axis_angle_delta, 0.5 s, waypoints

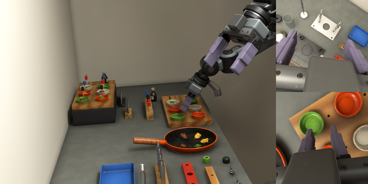R 392 -294 70, 46 -23 -86, -45 -89 0, 33. L 462 383 420, 67 22 -71, 31 -95 0, 94. Base. Camera 792 1320 673, -12 -95 -30, -99 15 -7

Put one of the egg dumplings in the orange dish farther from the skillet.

right position: -1.6 19.3 -0.4; rotation: -0.01 -0.02 1.00 5.1; gripper: 3.5
left position: 0.0 0.0 0.0
base: 0.0 0.0 0.0
